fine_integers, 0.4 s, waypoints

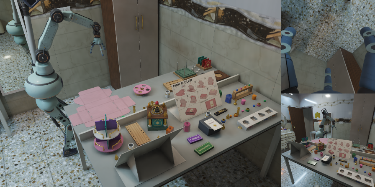R 495 -34 278, -1 1 -100, -5 100 1, 142, tips 0 -82 147, 71 41 146, -71 41 147. Base. Camera -124 -2206 1271, 36 75 -56, 89 -46 -4
49548,-3420,27812,842,-31302,-92,14210,0,-8169,14657,7057,4075,14649,-7132,4088,14659,0,0,0

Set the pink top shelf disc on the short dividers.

49612,-3414,27784,844,-31291,-80,14210,0,-8170,14654,7055,4085,14651,-7069,4062,14618,11413,3869,-1373
